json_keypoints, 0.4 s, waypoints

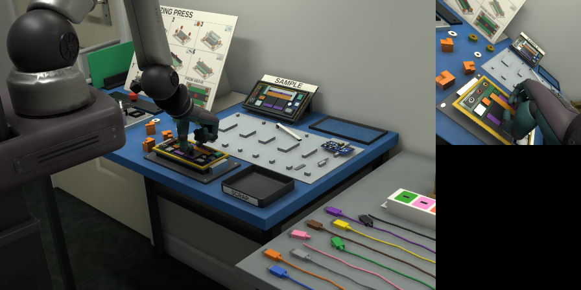R 406 89 25, -2 3 -100, 98 20 -2, 6, tips 18 30 107, 18 59 108, 6 44 68, -10 41 61, -22 41 55. Base. Camera -308 -952 617, 54 73 -42, 78 -63 -8
{"arm": {"points": [409.1, 84.7, 144.7, 393.6, 85.9, 25.0, 419.0, 91.3, 24.6], "thumb": [17.8, 30.3, 106.5], "index": [18.2, 58.9, 107.6], "middle": [6.3, 43.6, 68.3], "ring": [-10.0, 41.3, 60.6], "little": [-21.7, 40.5, 55.0]}, "base": [0.0, 0.0, 0.000]}

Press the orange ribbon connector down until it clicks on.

{"arm": {"points": [409.1, 84.0, 152.5, 395.6, 85.9, 32.6, 419.8, 91.0, 32.5], "thumb": [17.9, 31.9, 106.4], "index": [18.2, 60.9, 107.6], "middle": [6.3, 42.5, 72.6], "ring": [-10.0, 40.2, 63.6], "little": [-20.7, 39.5, 58.0]}, "base": [-0.1, 0.2, 0.000]}
